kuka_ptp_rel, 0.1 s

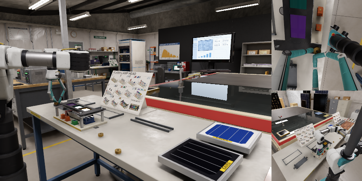R joints 87 13 -85 121 -92 96 106, 275 75 103, 1 0 -100, -100 -2 -1, 13, tips 0 -18 200, -7 4 191, -13 1 198. Torso joints 380. Base. Camera 355 -1173 374, 34 92 -18, 94 -35 -2

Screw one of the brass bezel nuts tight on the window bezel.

PTP_REL {A1 -0.01, A2 -0.10, A3 -0.04, A4 -0.10, A5 0.03, A6 0.07, A7 0.59}
GRIP(15.8)
SET_index({index_x 0.4, index_y 0.3, index_z 1.1})
